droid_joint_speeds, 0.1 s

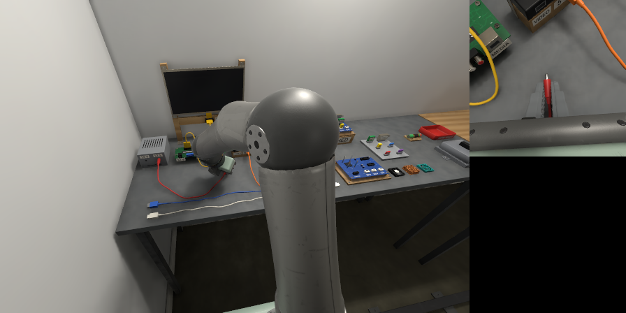R joints -14 18 5 114 -44 39 88, 552 78 16, 40 -30 -86, -59 -81 1, 9. Torso joints 319. Base. Head -10 40. Camera 16 135 540, 75 -13 -64, -17 -99 0

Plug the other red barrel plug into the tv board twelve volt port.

[0.05, -0.12, 0.05, -0.07, 0.15, 0.13, -0.19, 1.00, 0.001, 0.000, 0.000, 0.00, 0.00, 0.00]
